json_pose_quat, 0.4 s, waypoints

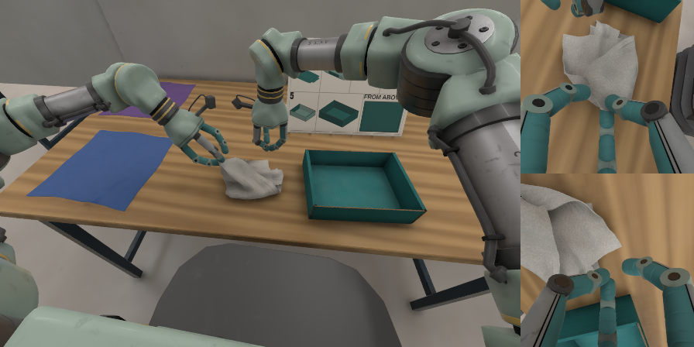R 549 57 884, 0 -1 -100, 72 -70 1, 11, tips 0 -6 145, 24 14 146, -7 5 145. L 469 176 897, 1 -63 -78, -62 -61 49, 16, tips 0 6 145, 26 -15 147, -10 -6 146. Base. Head 9 49. Camera 103 14 1278, 65 10 -75, 15 -99 0
{"right": {"position": [0.549, 0.057, 0.884], "rotation": [0.003, 0.922, 0.388, 0.001], "gripper": 0.011, "thumb": [0.000, -0.006, 0.145], "index": [0.024, 0.014, 0.146], "middle": [-0.007, 0.005, 0.145]}, "left": {"position": [0.469, 0.176, 0.897], "rotation": [0.314, 0.891, -0.308, 0.112], "gripper": 0.016, "thumb": [0.000, 0.006, 0.145], "index": [0.026, -0.015, 0.147], "middle": [-0.010, -0.006, 0.146]}, "base": [0.000, 0.000, 0.000], "head": [0.149, 0.849]}

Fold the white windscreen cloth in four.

{"right": {"position": [0.560, 0.075, 0.875], "rotation": [0.003, 0.924, 0.382, 0.001], "gripper": 0.045, "thumb": [0.000, -0.031, 0.146], "index": [0.026, 0.016, 0.146], "middle": [-0.026, 0.016, 0.147]}, "left": {"gripper": 0.001, "thumb": [0.000, 0.001, 0.143], "middle": [-0.002, -0.001, 0.142]}, "head": [0.152, 0.850]}
